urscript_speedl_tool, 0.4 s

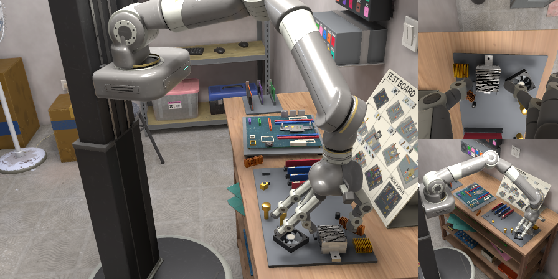R 239 647 803, 0 100 1, -100 0 3, 66, tips 0 -46 176, 30 122 159, 0 43 178, -30 125 157. Base. Camera 717, -3 46 89, 100 7 0

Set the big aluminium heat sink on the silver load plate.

speedl(in_tool([-0.001, 0.000, 0.043, 0.01, 0.01, 0.00]), a=5)
rq_move(145)
set_thumb([0.000, 0.000, 0.000])
set_index([0.000, 0.000, 0.000])
set_middle([0.000, 0.000, 0.000])
set_ring([0.000, 0.000, 0.000])
set_base([0.000, 0.000, 0.000])
